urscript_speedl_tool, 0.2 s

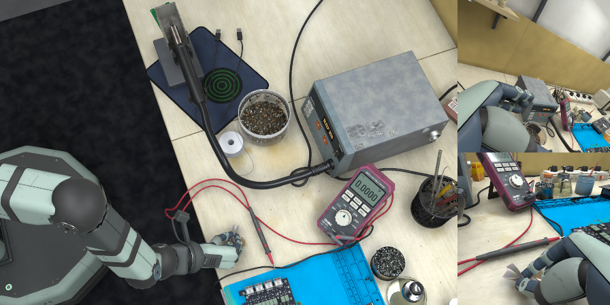R -23 1343 366, 30 70 64, 91 0 -43, 0, tips 13 32 104, 14 44 105, 6 36 59, -8 34 53. L -208 973 840, 25 23 -94, -95 -14 -29, 81, tips 13 10 103, 18 -89 104, 3 -89 105, -11 -90 102. Camera 1355, -2 92 39, 100 3 0

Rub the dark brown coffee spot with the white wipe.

speedl(in_tool([-0.022, -0.008, -0.020, 0.00, 0.00, 0.00]), a=5) # right
rq_move(254) # right
set_thumb([0.000, 0.000, 0.000]) # right
set_index([0.000, 0.000, 0.000]) # right
set_middle([0.000, 0.000, 0.000]) # right
set_ring([0.000, 0.000, 0.000]) # right
speedl(in_tool([0.000, 0.000, 0.000, 0.00, 0.00, 0.00]), a=5) # left
rq_move(0) # left
set_thumb([0.000, 0.000, 0.000]) # left
set_index([0.000, 0.000, 0.000]) # left
set_middle([0.000, 0.000, 0.000]) # left
set_ring([0.000, 0.000, 0.000]) # left
